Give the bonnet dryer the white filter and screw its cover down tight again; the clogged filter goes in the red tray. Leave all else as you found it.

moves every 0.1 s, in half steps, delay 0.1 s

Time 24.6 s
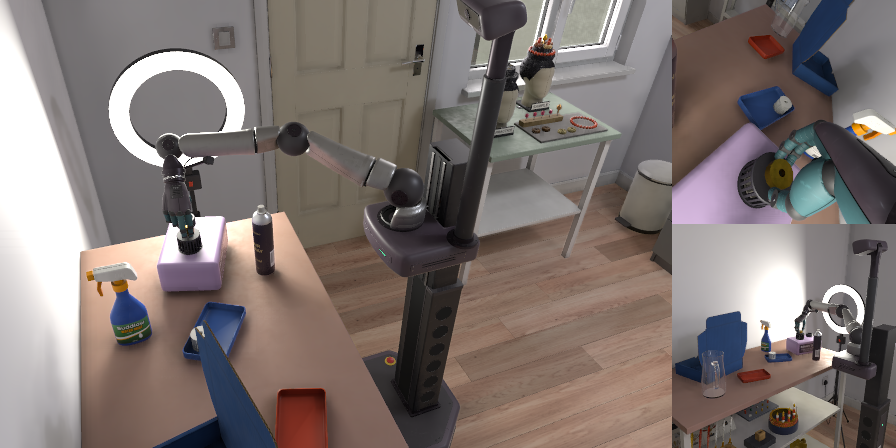C536 R400735561500600500525500403034t513522624i524570626m506570625r490543556l478542551e476682605

R504500502500552500500t501494500i500508499m500509499r500499503l500499502e535466559
R503498503500584500500i500504500m500506500r500498506l500499504
R503496503500612500500t501500500m500501500l500499503
R503494503498636501500l501498505
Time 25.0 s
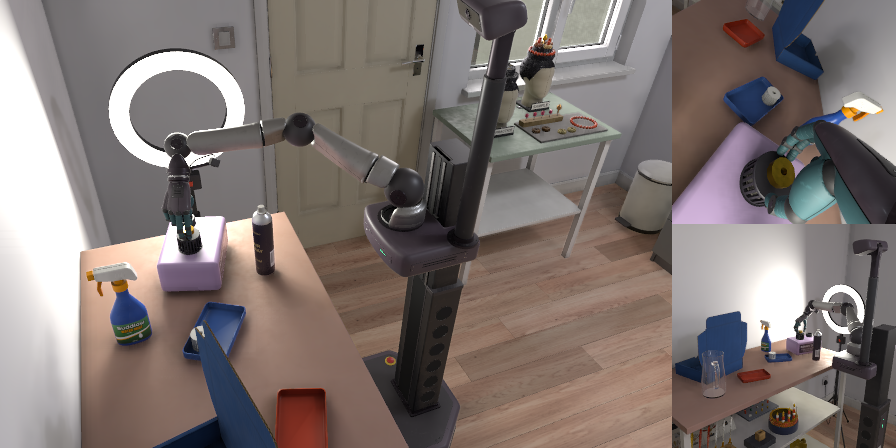C536 R400735562501600501502501400050t514515624i524579625m506579625r490542559l478541553e481677613

R503492503498648501500r500500502l501499504
R503490500498648501500r500500502l501499503
R502490499500644503500r500500502
R500490497500636503500r500500502l500500501
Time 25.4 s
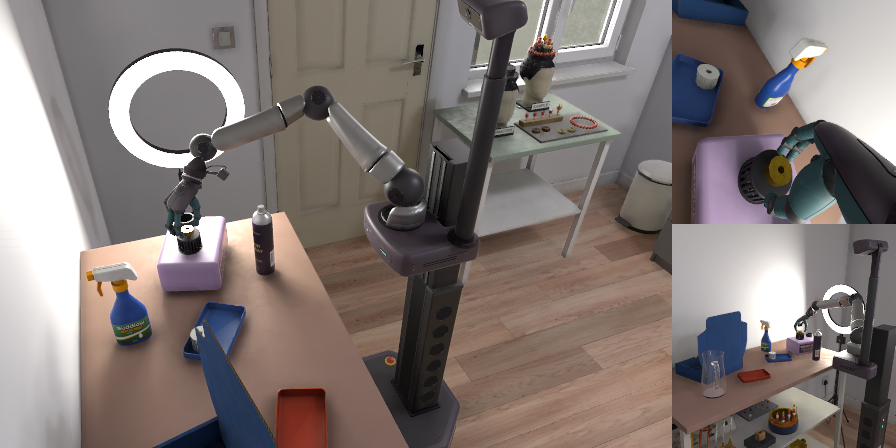C536 R400734562502600501434502425049t515515624i524579626m506579625r490541564l479539558e494657616

R499490498501628504500l500500501
R500488500500622506500r500499501
R500490500501620504500e527462303
R503490500501620504500
